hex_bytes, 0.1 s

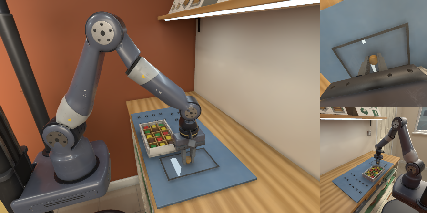R 83 481 535, 0 100 0, -96 0 -26, 23. Base. Camera 509, -2 42 91, 100 5 0

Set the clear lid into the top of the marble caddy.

8007FB7887FF8007F2E21800800800
